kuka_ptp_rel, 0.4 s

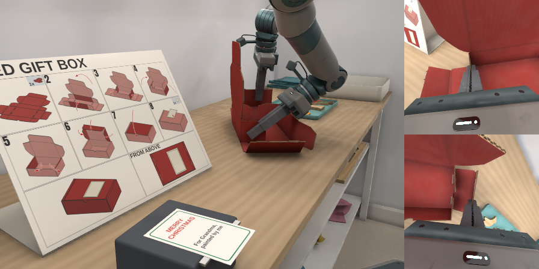R joints 78 23 -116 89 66 -68 51, 624 -169 83, 14 -20 -97, 42 -88 24, 2. L joints 65 8 -132 97 19 -95 146, 562 111 32, 71 33 -62, 43 -90 0, 2. Torso joints 845. Base. Camera 299 1039 315, 39 -87 -29, -91 -41 0

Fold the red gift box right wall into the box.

R: PTP_REL {A1 0.49, A2 -10.56, A3 -3.11, A4 1.16, A5 -3.68, A6 -13.69, A7 11.51}
R: GRIP(0.0)
L: PTP_REL {A1 -0.03, A2 -0.03, A3 -0.01, A4 -0.07, A5 0.00, A6 0.03, A7 -0.01}
L: GRIP(0.0)
